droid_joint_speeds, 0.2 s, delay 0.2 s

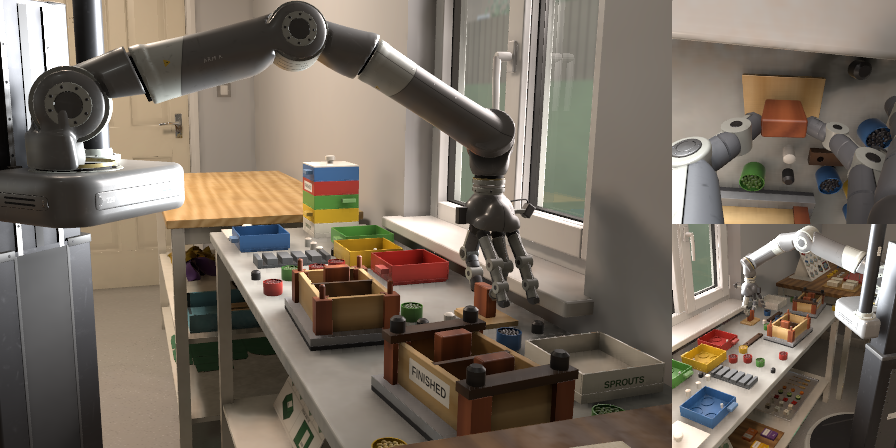R joints -43 67 -12 56 -8 68 57, 642 434 829, 2 -2 -100, 72 -69 3, 41, tips 0 -33 175, 30 107 170, 0 31 177, -30 107 170. Torso joints 778. Base. Camera 957 -800 1176, -45 87 -18, 89 46 0

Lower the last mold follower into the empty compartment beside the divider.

[-0.01, -0.26, -0.01, 0.23, -0.03, 0.04, -0.08, 0.83, 0.000, 0.000, 0.000, 0.000, -0.005, 0.004, 0.000, 0.000, 0.000, 0.000, -0.010, 0.003, 0.000, 0.000, 0.000, 0.00]
